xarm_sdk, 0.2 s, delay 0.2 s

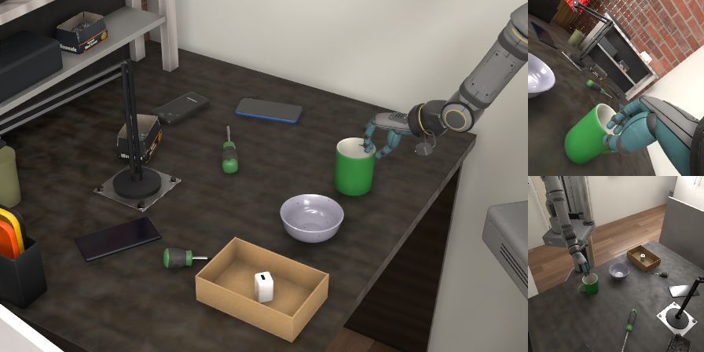R 426 302 104, 26 21 -94, 73 60 33, 10, tips 12 27 104, 18 49 105, 3 51 106. Camera -823 847 963, 80 -21 -57, -24 -97 1
arm.set_servo_cartesian([425.9, 301.7, 103.9, 160.5, -0.3, 129.3])
arm.set_gripper_position(110)
arm.move_thumb(12.4, 27.0, 104.1)
arm.move_index(18.5, 49.0, 105.5)
arm.move_middle(2.6, 51.1, 105.7)

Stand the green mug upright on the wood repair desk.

arm.set_servo_cartesian([422.4, 298.5, 178.8, 160.5, -0.3, 129.3])
arm.set_gripper_position(632)
arm.move_thumb(12.4, 1.9, 104.3)
arm.move_index(17.5, 75.1, 105.5)
arm.move_middle(3.8, 75.3, 105.0)
